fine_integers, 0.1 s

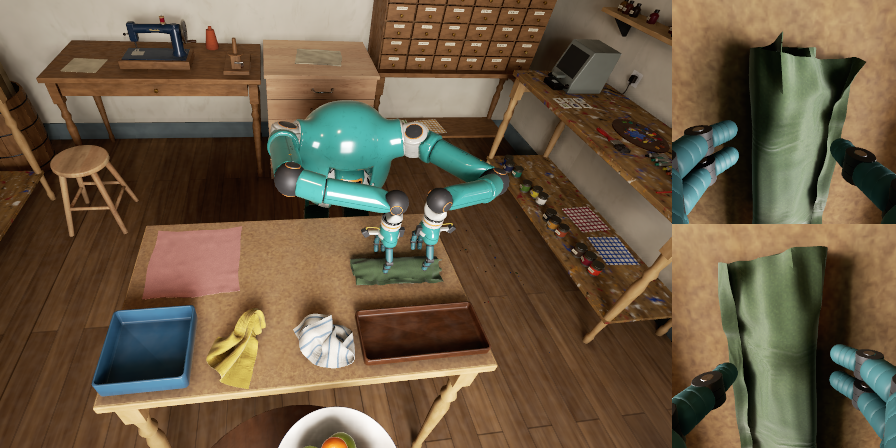R 488 58 61, 0 0 -100, -100 1 0, 73, tips 0 -46 145, 12 45 147, -12 45 147. L 488 184 63, 0 -1 -100, 100 0 0, 73, tips 0 46 146, 12 -45 147, -12 -44 147. Base. Camera 1290 -266 1000, -71 14 -69, 13 99 7
48768,5811,6065,22060,-22297,32,7344,0,-4593,14546,1151,4455,14680,-1151,4468,14660,48775,18422,6257,22096,22155,-107,7335,0,4585,14559,1151,-4474,14698,-1152,-4446,14684,0,0,0

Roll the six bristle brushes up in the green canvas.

48610,5873,6042,22057,-22288,-5,7608,0,-4753,14543,1151,4607,14675,-1152,4620,14655,48564,18394,6243,22111,22166,-146,7598,0,4715,14557,1151,-4625,14693,-1152,-4588,14679,1,-1,0
